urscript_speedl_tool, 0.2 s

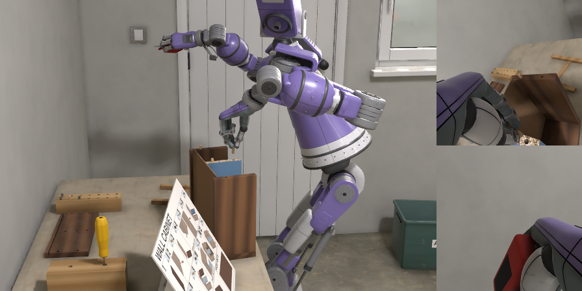R -199 338 2443, -55 34 76, -83 -16 -53, 33, tips -4 21 121, 21 65 124, 4 74 126, -16 67 122. L 43 496 1639, -3 100 1, 87 4 -49, 0, tips 15 -40 125, 24 -55 126, 6 -52 125, -10 -41 61. Base. Camera 791, 0 29 96, 100 1 0

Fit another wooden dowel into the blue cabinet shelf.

speedl(in_tool([0.000, 0.000, 0.000, 0.00, 0.00, 0.00]), a=5) # right
rq_move(208) # right
set_thumb([0.000, 0.000, 0.000]) # right
set_index([0.000, 0.000, 0.000]) # right
set_middle([0.000, 0.000, 0.000]) # right
set_ring([0.000, 0.000, 0.000]) # right
speedl(in_tool([0.002, 0.003, 0.026, 0.00, 0.00, 0.00]), a=5) # left
rq_move(255) # left
set_thumb([0.000, 0.000, 0.000]) # left
set_index([0.000, 0.000, 0.000]) # left
set_middle([0.000, 0.000, 0.000]) # left
set_ring([0.000, 0.000, 0.000]) # left
set_base([0.000, 0.000, 0.00])
